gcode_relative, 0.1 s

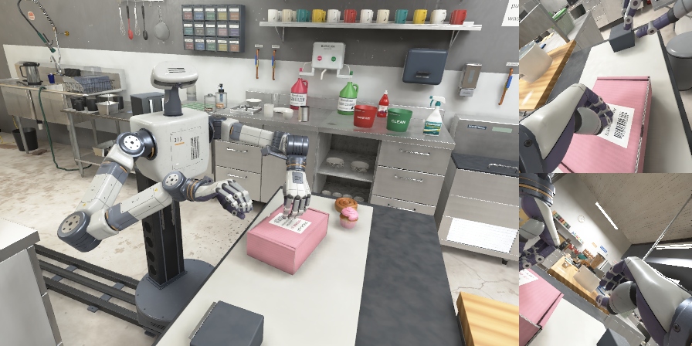R 635 -215 1055, 83 9 -55, 52 20 83, 18, tips 15 31 125, 21 63 125, 4 63 126, -12 64 122, -28 66 109. L 661 -42 980, -10 -10 -99, -72 69 0, 0, tips 15 -43 124, 21 -54 126, 4 -50 125, -12 -51 122, -28 -53 109. Camera 1129 -775 1484, -57 72 -39, 77 63 3

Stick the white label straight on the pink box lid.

T1 G91 G1 X-0.1 Y-0.1 Z0.0 A0.0 B0.0 C0.0 S17.8
T2 G91 G1 X-9.5 Y-1.2 Z-2.0
